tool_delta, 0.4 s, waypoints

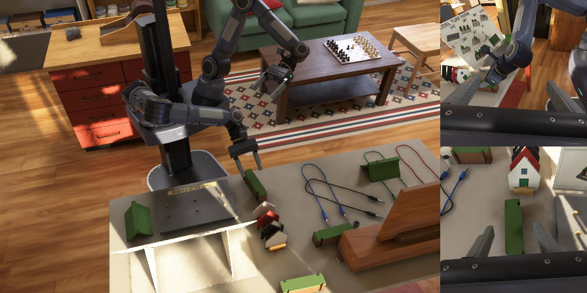R 80 1060 928, 32 64 -70, -91 0 -41, 66. L 142 855 1175, -69 41 -59, -56 21 80, 110. Base. Camera 1148, -3 70 71, 100 4 0

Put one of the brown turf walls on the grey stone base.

R480499554499501501500 L500500500500500500500
